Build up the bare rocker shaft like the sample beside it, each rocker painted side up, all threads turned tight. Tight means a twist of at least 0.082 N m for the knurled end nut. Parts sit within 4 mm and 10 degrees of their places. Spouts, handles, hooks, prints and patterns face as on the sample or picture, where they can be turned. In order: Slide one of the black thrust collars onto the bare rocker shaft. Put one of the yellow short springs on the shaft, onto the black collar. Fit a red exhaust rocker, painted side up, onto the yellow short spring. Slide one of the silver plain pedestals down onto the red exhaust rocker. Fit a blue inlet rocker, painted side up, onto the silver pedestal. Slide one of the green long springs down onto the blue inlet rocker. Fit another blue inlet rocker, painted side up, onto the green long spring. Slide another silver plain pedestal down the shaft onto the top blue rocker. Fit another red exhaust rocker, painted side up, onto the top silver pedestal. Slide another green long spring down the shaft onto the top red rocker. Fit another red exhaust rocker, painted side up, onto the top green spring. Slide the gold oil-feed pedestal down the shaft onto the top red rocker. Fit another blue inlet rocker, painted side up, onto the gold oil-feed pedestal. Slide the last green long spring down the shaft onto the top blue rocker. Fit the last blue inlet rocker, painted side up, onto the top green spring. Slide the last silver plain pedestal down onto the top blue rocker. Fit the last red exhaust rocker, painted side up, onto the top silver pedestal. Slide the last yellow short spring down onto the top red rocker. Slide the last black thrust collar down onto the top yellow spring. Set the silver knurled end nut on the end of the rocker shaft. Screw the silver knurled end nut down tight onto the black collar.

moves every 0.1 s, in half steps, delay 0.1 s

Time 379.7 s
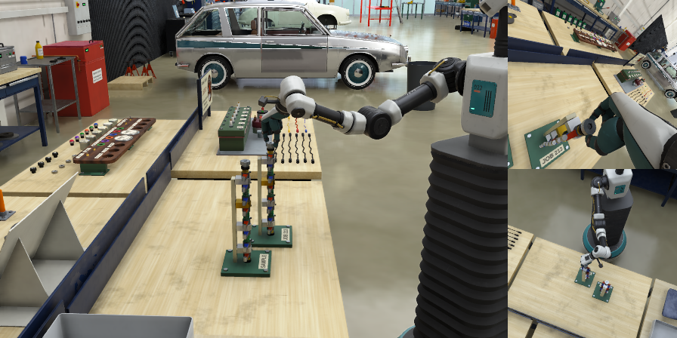C519 R517623679500600501447499585012t509527624i515564625m507545562r490543556l478542551e603605676

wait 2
Rt508508499i501492498
Rt500499500i500499500
Rt500498500i500502500
Rt501496500i500504500
Rt504492500i500508499m500499503r500499502l500499501
Rt506493500i500509499m500499506r500497503l500499503
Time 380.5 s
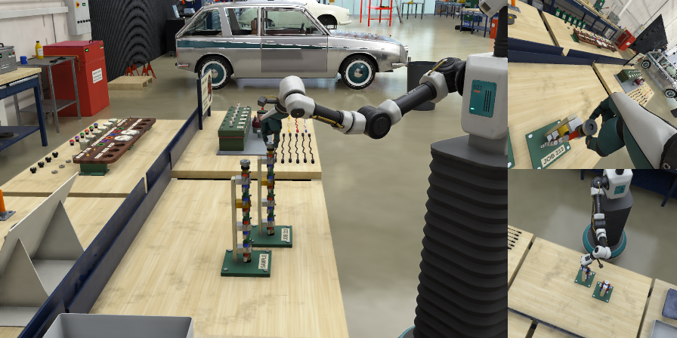C519 R517623678500600501447499585017t507524624i515567626m507545562r490543556l478542551e602604676

Rt505496501i500506500r500499505l500499503
Rt504500501m500500506r500499503l501498506
Ri500499501m499500506r500500502l500500503
Ri500499500r500501504l500500503
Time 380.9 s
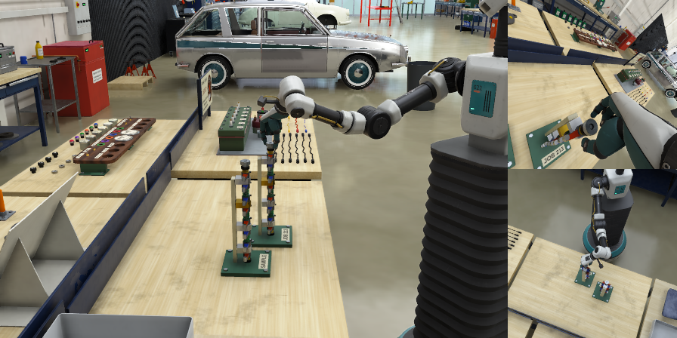C519 R517623678500600500447500585026t513518624i515575625m507544568r490541560l478540555e602605676

R502496499500488500500m500499503r500500504l500500502
R502496499500466500500m500500502r500501503l501499503
R504496500500444500500r500500502
R504496500500430500500m500500501r500499501
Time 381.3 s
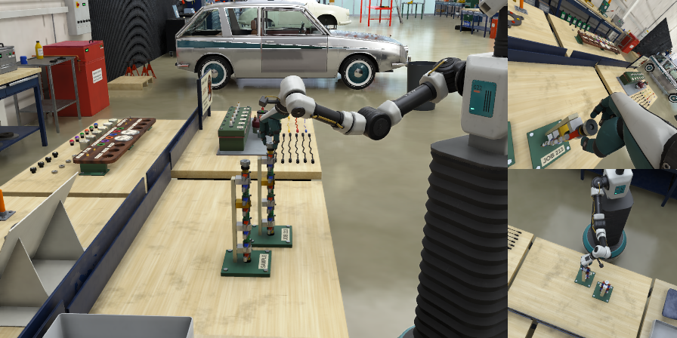C519 R516623678501600500440500580025t514519625i515574625m506543574r490541564l478539559e603607677

R504496500500426500500r500499501
R502496499500424500500r500499501
R501496497500426500500
R502494499500426500500
